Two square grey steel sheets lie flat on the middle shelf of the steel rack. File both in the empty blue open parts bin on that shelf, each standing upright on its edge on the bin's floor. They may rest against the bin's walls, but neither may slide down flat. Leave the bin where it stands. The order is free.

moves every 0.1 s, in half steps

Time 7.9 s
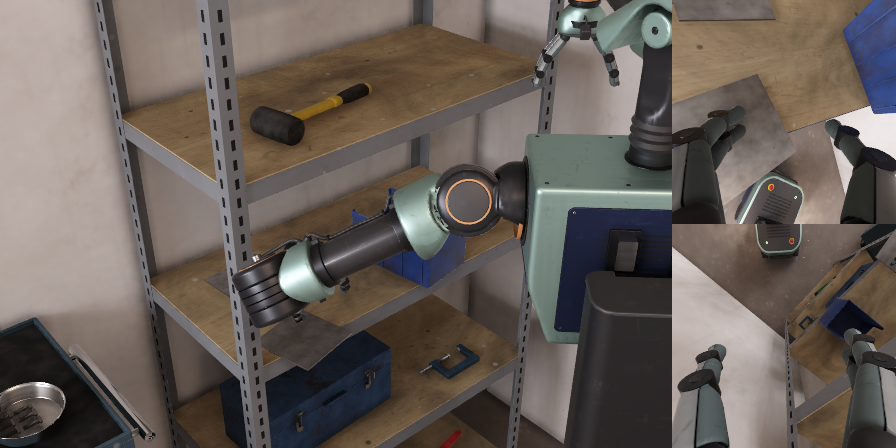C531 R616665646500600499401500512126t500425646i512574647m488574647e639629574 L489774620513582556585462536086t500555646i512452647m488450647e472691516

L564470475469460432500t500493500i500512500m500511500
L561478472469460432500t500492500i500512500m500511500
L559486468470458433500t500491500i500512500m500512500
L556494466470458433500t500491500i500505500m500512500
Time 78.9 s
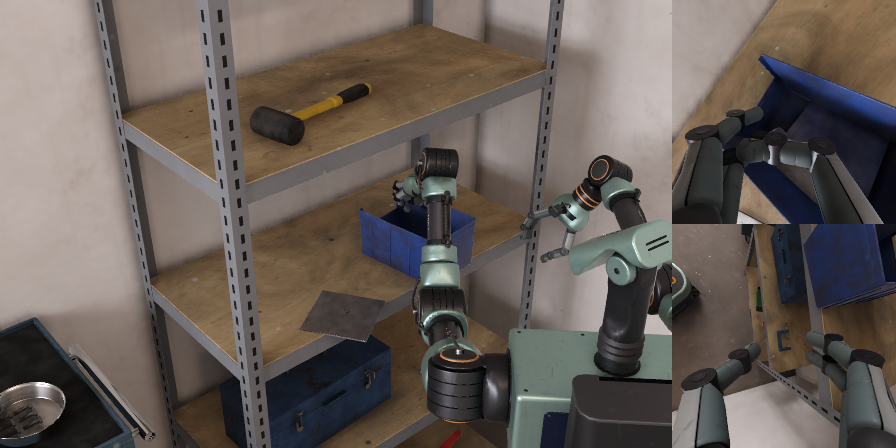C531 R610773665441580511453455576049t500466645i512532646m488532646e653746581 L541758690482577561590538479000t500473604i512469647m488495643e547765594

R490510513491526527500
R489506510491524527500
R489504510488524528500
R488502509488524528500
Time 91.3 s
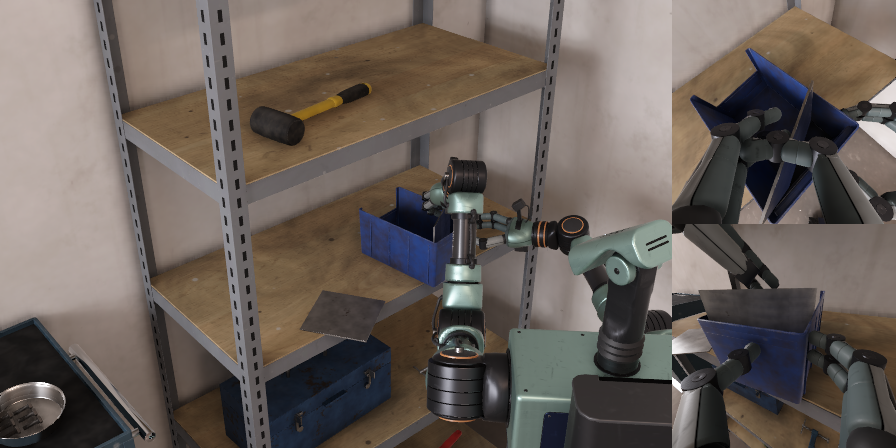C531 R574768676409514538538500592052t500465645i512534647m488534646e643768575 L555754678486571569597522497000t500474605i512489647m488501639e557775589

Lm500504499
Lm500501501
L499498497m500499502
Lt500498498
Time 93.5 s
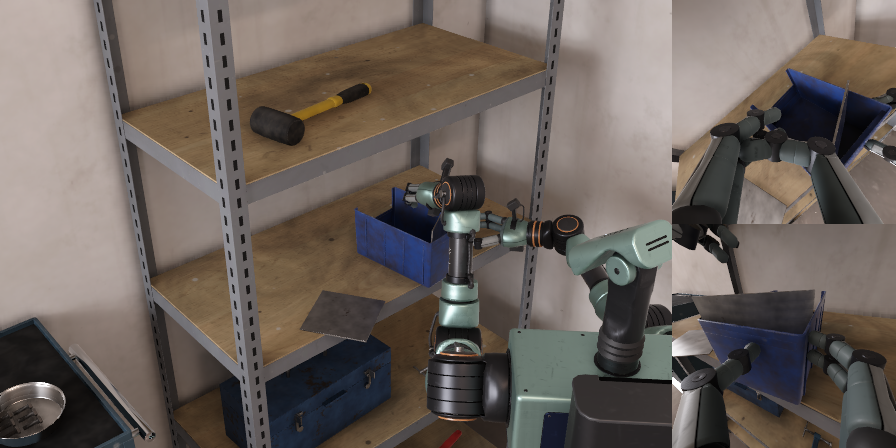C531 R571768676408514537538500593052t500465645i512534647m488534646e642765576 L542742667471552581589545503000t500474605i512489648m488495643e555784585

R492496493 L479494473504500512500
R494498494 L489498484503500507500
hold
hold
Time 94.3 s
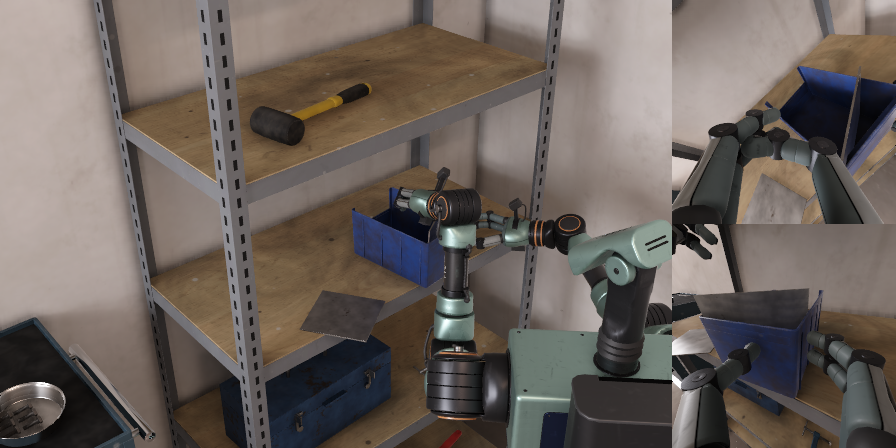C531 R573768676408514536537501593052t500465645i512533647m488534646e643766576 L536740659466543584583555505000t500481619i512486647m488489645e552789582

R580490495502500504500i500501500 L469508432513502529500t500542525m500483501
R584494488501502503500 L470534433514502534500t500524507
R582494484 L474556438512502535500
R579496478 L482574445508502533500
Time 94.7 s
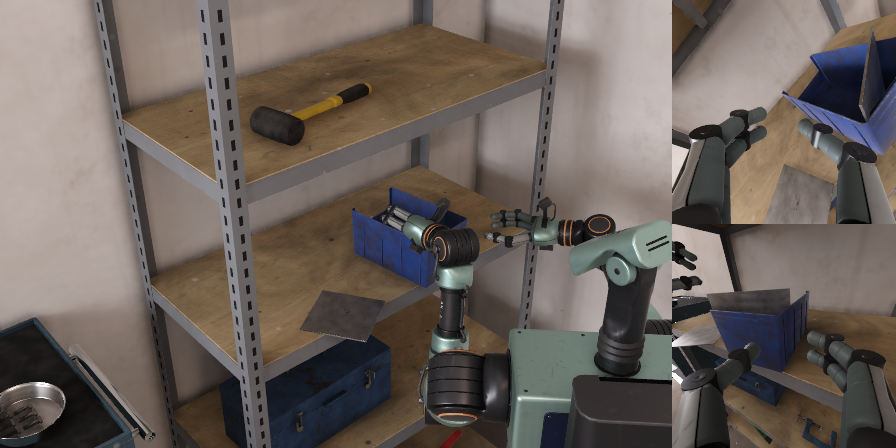C531 R590767675408512537538501593052t500465645i512534647m488534646e650775575 L530746647460527588569571510036t500526645i512473646m488473646e548805568

R579498473 L487582448506502532500t500503500
R575502466500500500500 L491584450505504531500
R567504463501500498500 L493582449502504532500
R552504468499500497500 L493584449500504531500
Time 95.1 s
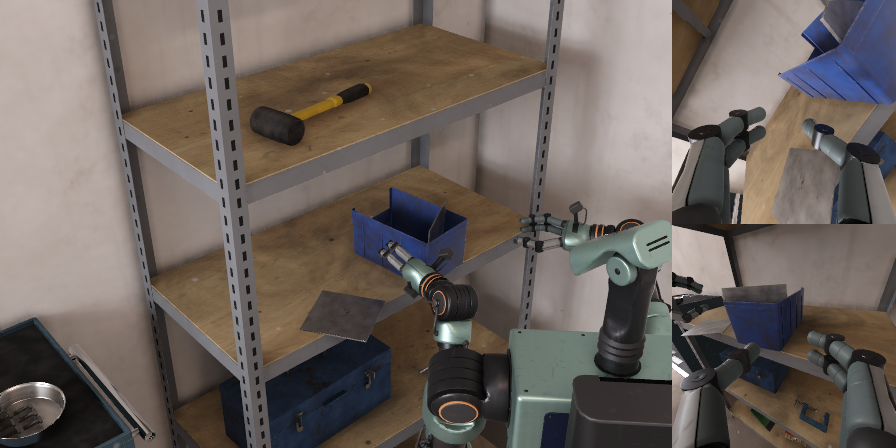C531 R605768669408513538538500592052t500465645i512534647m488534646e657784571 L527763636458514590551585511039t500529645i512472646m488472646e544821540

R536502475499500497500 L494584448499506529500
R518500485 L493580446498506531500
L489578444495504535500
L484572441493504535500
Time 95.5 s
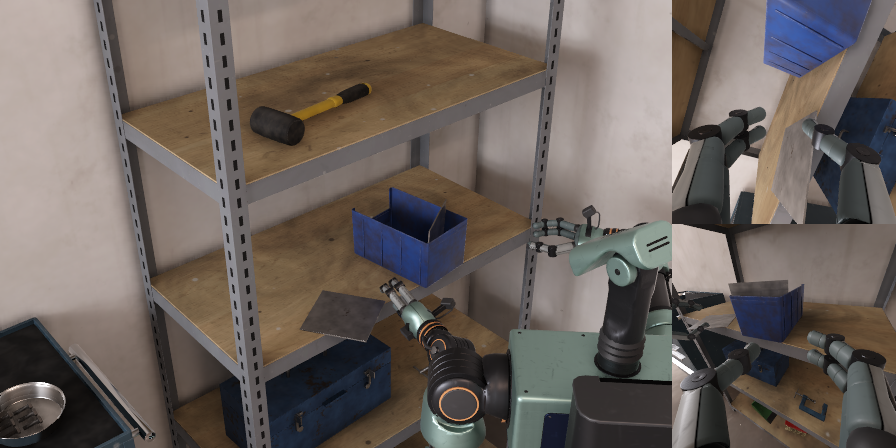C531 R610768666408514538538500592052t500465645i512534647m488534646e660787569 L526780625459506591531595508040t500529645i512472646m488472646e538824509

L478564440493502535500
L470548445491500534500
L464536455490496532500
L466516479493496524500
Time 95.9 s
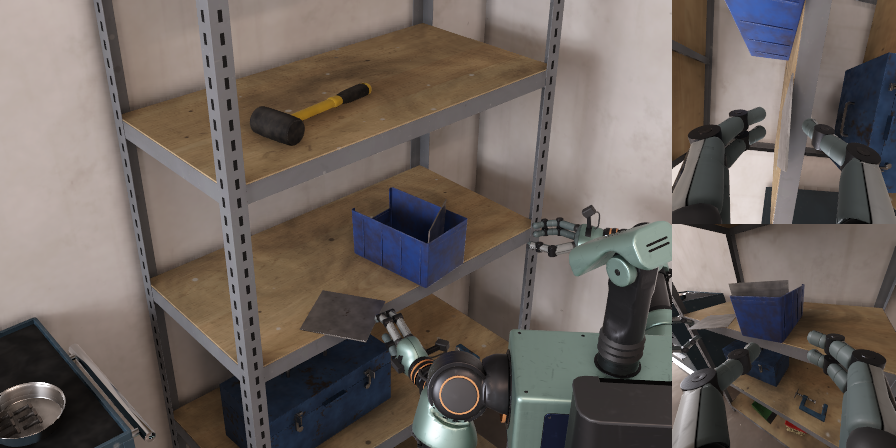C531 R610768665408514538538500592052t500465645i512534647m488534646e660787569 L520791614459502591507600501040t500529645i512472646m488472646e520816490

L471508499496496514500
L482500506499496506500
hold
hold
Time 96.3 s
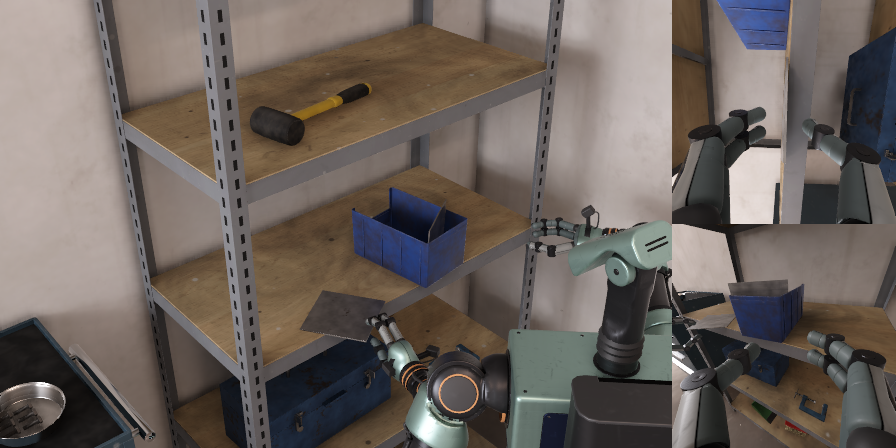C531 R610768666408514538538500592052t500465645i512534647m488534646e660787569 L516792615457500590500600500040t500529645i512472646m488472646e511813491

hold
L496498507t500496500i500504500m500504500
L490500520t500495500i500505500m500505500
L489498526
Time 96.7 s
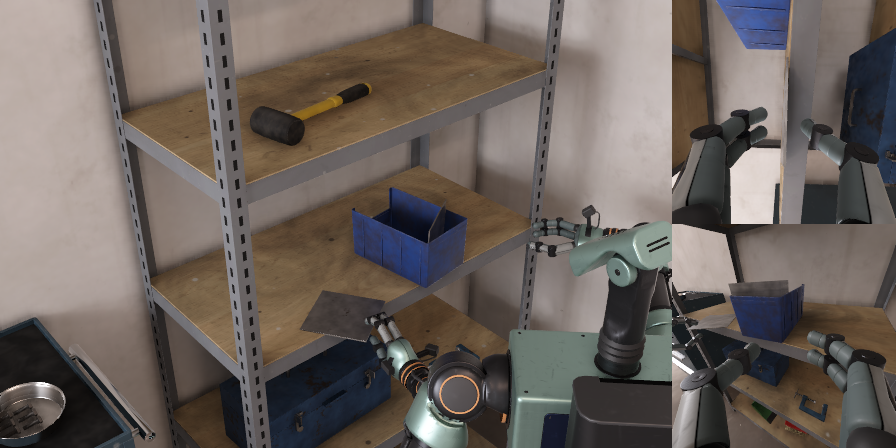C531 R610768666408514538538500592052t500465645i512534647m488534646e660787569 L515792617456500590500600500034t500526645i512475646m488475646e509812494

L487498525t500495500i500505500m500504500
L488498523t500495500i500505500m500504500
L488498523t500495500m500504500
L490498520t500495500i500505500m500504500
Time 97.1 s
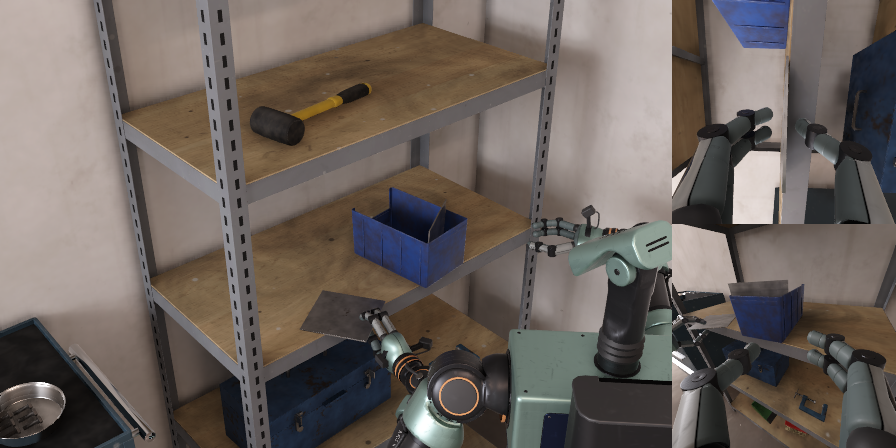C531 R610768666408514538538500592052t500465645i512534647m488534646e660787569 L512793622456501590500600500023t500520645i512480646m488479646e504811500

L491496515t500495500i500505500m500504500
Lt500495500m500504500
L499496502t500495500i500505500m500504500
Lt500495500i500505500m500504500
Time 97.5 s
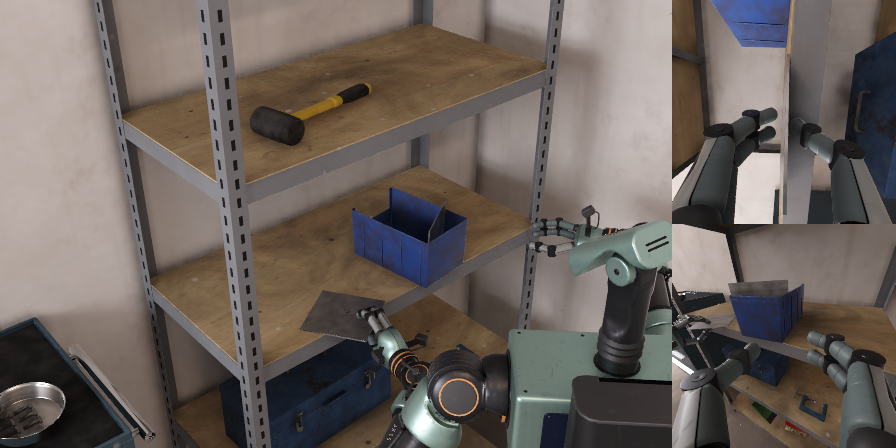C531 R610768666408514538538500592052t500465645i512534647m488534646e660787569 L511792625456501590500600500013t500515645i512485646m488484646e502811503

Lt500495500i500505500m500504500
Lt500495500i500505500m500504500
Lt500501500i500505500m500505500
Lt500501500i500505500m500505500
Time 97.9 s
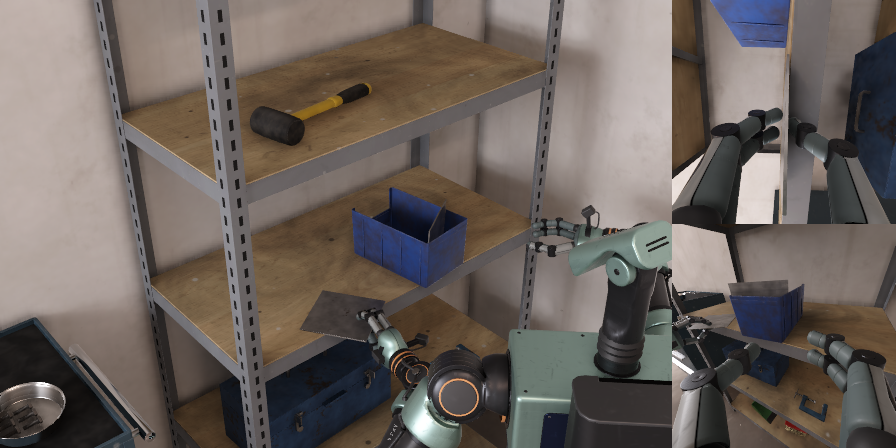C531 R610768666408514538538500592052t500465645i512534647m488534646e660787569 L511792625456501590500600499004t500511646i512491647m488489646e502811503

Li500505500m500505500
Lm500505500
Lt500499500i500501500m500501500
R501496498 Lt500489495i500508496m500506497
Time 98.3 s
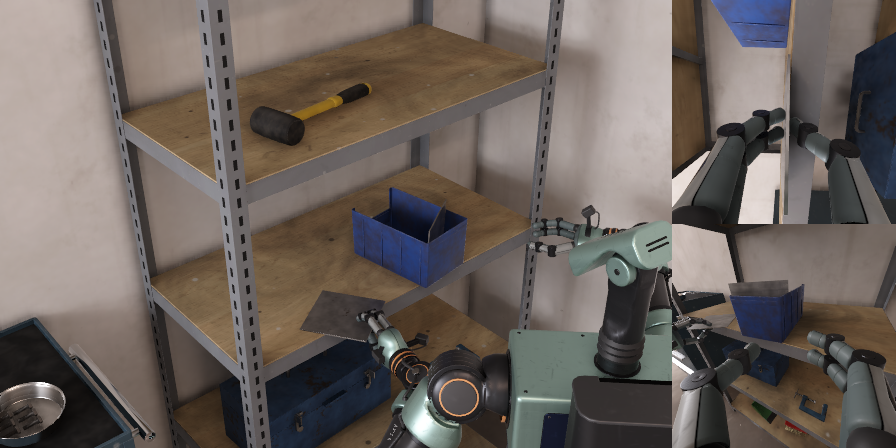C531 R610768666408514538538500592052t500465645i512534647m488534646e660787569 L511792625456500590500600500001t500512646i512494647m488493647e502811503

R501490498e500490500 L501490498t500479489i500516492m500514493e502494501
R501476498e500476500 L501476498t500473484i500521488m500519489e502478501
R502460497e500462500 L502456497m500517490e502464501
R503446495e501452503 L502444497e497454505
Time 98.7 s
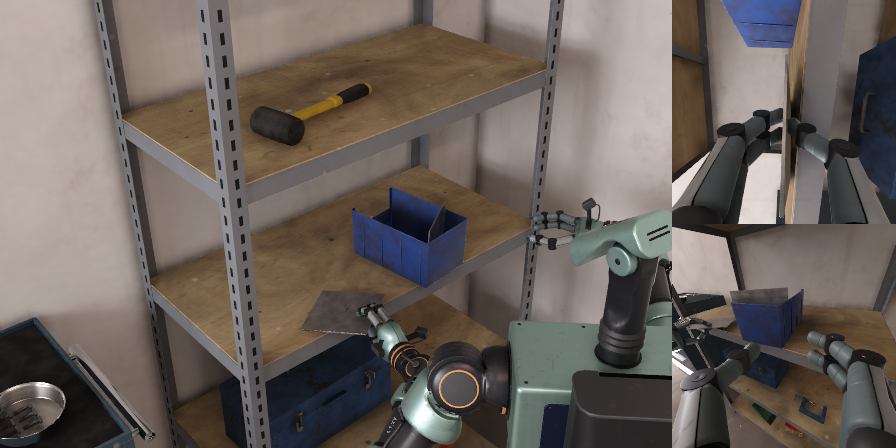C531 R610762666408514538538500592052t500465645i512534647m488534646e660783569 L511787625456501590501600499000t500510644i512495646m488497645e502806503

R503440495e501450503 L502438497i500521488m500515492e493452508
R502444497e501450503 L502440497501500503500i500523487e496454507
R502452497e499454502 L502448497e501456503
R502456497e500456500 L502452497e502458501
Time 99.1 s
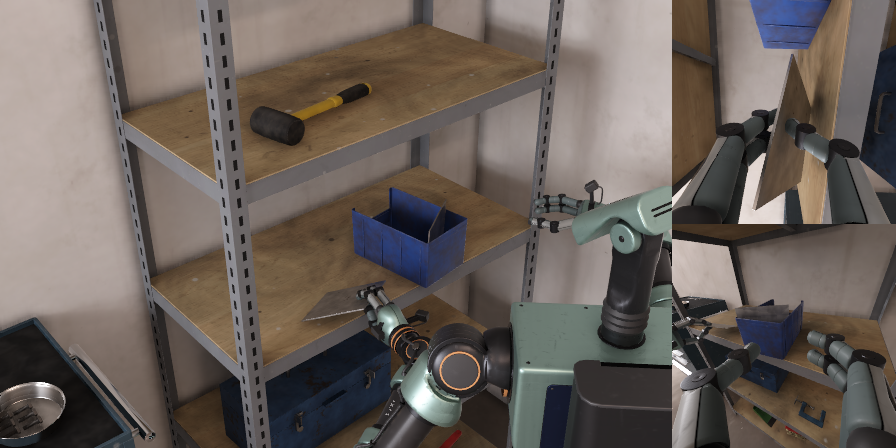C531 R610752666408514538538500592052t500465645i512534647m488534646e660773569 L511776625457501590500600499000t500509644i512493647m488496645e501796504

R502456497e500458500 L502454497e502460501
R502456497e500456500 L502454497e504460500
R502458497e500456500 L502456497t500477487i500526485m500517490e505460499
R502464497e501458498 L502462497e509462496
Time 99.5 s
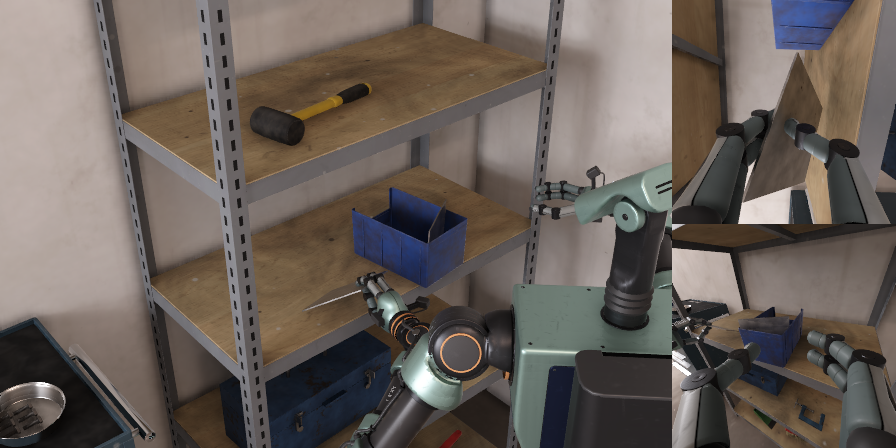C531 R610743666408514538538500592052t500465645i512534647m488534646e660764569 L511768625457501590500600499000t500508643i512493647m488495646e501788504

R502476497e501470498 L502474497e510472495
hold
hold
hold
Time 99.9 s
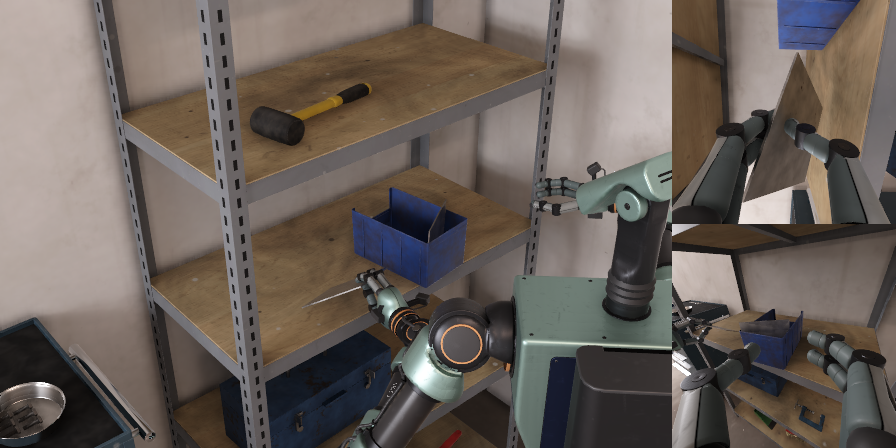C531 R610742666408514538538500592052t500465645i512534647m488534646e660761569 L511766625456501590500600499000t500508643i512493647m488495646e502784503

R502496497
hold
L503484499503500502500
L501466505504498500500
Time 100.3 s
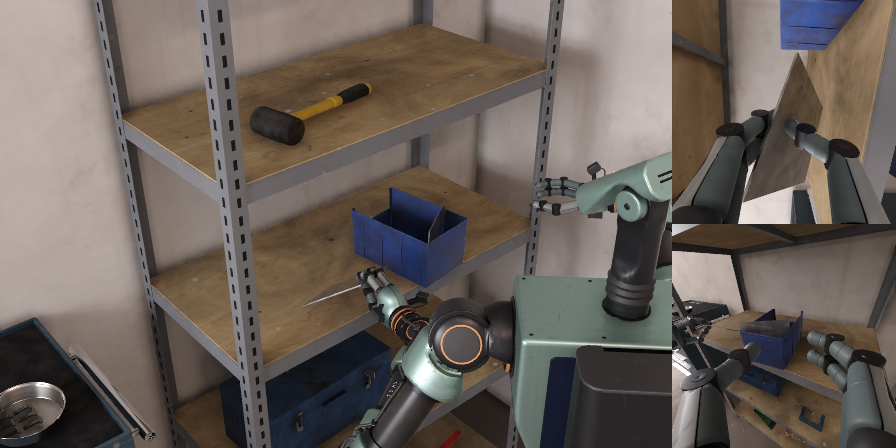C531 R610742666408514538538500592052t500465645i512534647m488534646e660761569 L511765625456500590500600500000t500508643i512493647m488495646e502784503

L499444521508494498500t500478488i500527484m500518490
L500424542515490495500
L504416563522486490500
L513412580524482487500
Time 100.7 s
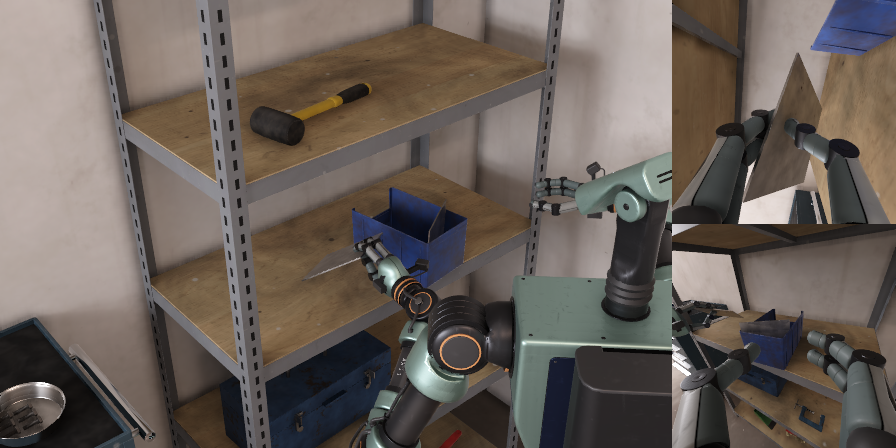C531 R609742666408514538538500592052t500465645i512534647m488534646e660761569 L510752634450494587505599509000t500508643i512493647m488495646e512791517

L523416586524478484500
L534418591522478483500
L546428591516480482500
L555438591512482479500
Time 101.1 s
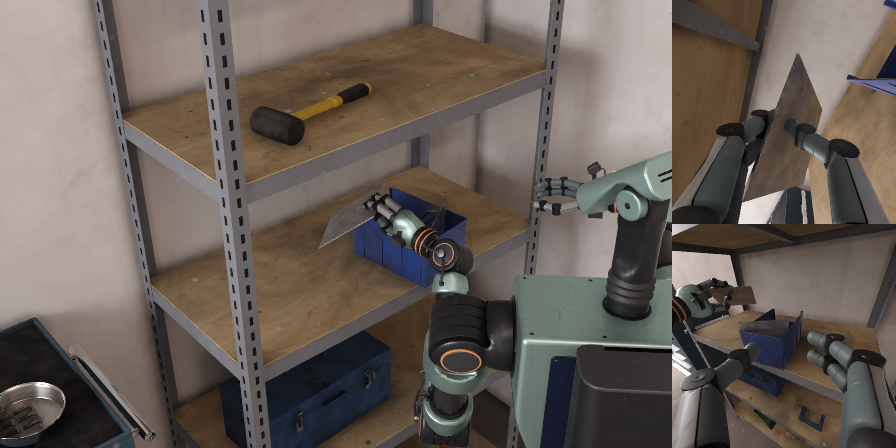C531 R610742666408514538538500592052t500465645i512534647m488534646e660761569 L517735655435492575517595526000t500508643i512493647m488495646e544792546

L565448590509484477500t500478489i500528483
L574456591505484477500
L577464586502486478500
L576470576502488478500
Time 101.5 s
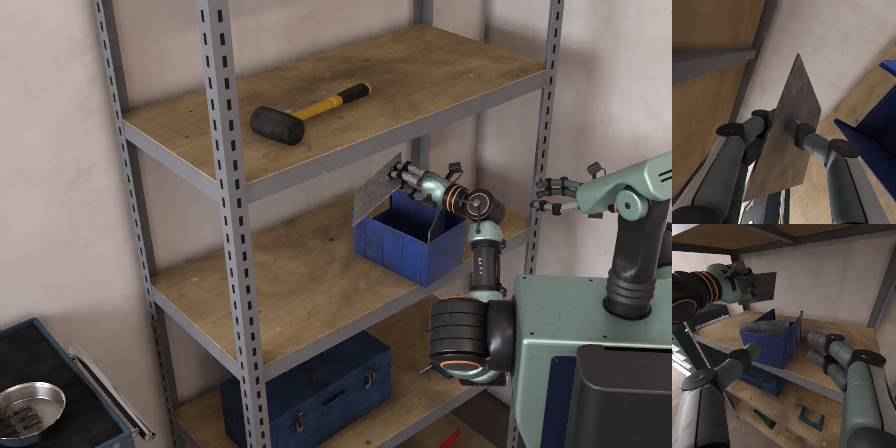C531 R610742666408514538538500592052t500465645i512534647m488534646e660761569 L532728674426502567530590531000t500508644i512493647m488495646e565775568

L572476567502490478500
L566480556501490479500
L562486552500490477500
L559492545500488472500
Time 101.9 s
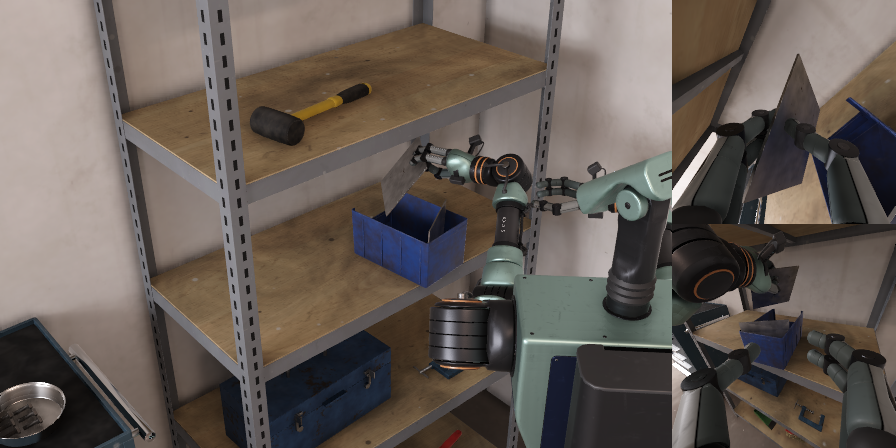C531 R610742666408514538538500592052t500465645i512534647m488534646e660761569 L545726687422515560542584534000t500508644i512493647m488495646e572756581

L545502534499486467500
L527512521500486461500
L500522507501484459500
L481526496503484457500
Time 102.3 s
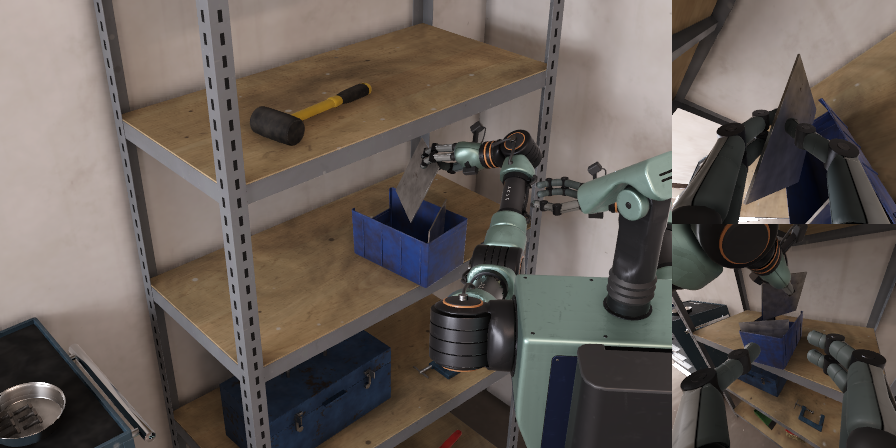C531 R610742666408514538538500592052t500465645i512534647m488534646e660761569 L550731691422537551560570540000t500509644i512494647m488495646e573738589

L468524488504482458500
L459526482506480459500
L458524481508478463500
L459526480513476463500
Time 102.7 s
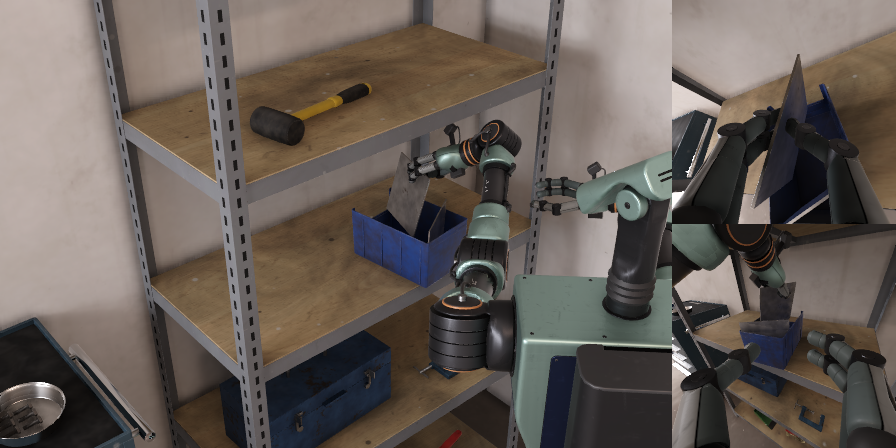C531 R610742666408514538538500592052t500465645i512534647m488534646e660761569 L543737689428555543570551551000t500509644i512495647m488495646e566735591

L462530477515474467500
L467534478518470471500
L472536481517472475500
L478532482514476480500
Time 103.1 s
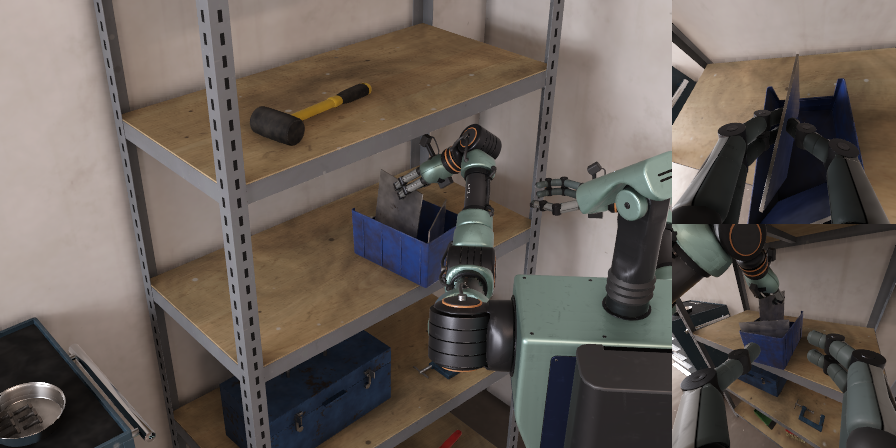C531 R610742666408514538538500592052t500465645i512534647m488534646e660761569 L535747685434566536566526571000t500509645i512496646m488495646e561739592

L486530485510482487500
L491524488507488492500
L495520490
L498516492501498498500
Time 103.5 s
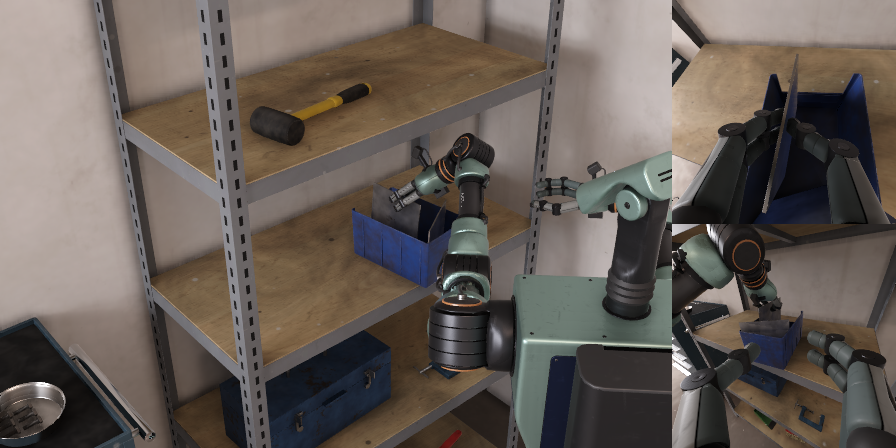C531 R610742666408514538538500592052t500465645i512534647m488534646e660761569 L533753684435568534561520576000t500509645i512496646m488495646e559743591

L500512493
L500510496
L500504496502500501500
hold
